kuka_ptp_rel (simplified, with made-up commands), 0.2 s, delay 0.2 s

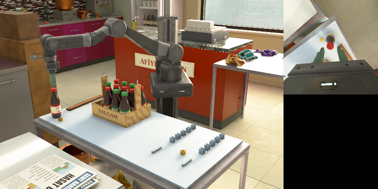R joints 61 71 19 0 90 11, 370 -689 215, 0 0 -100, -95 -31 0, 43. Torso joints 499. Base. Camera 1999 -257 724, -94 3 -34, 4 100 -2

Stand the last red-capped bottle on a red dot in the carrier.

PTP_REL {A1 -0.06, A2 0.77, A3 0.58, A4 0.00, A5 -1.35, A6 0.06}
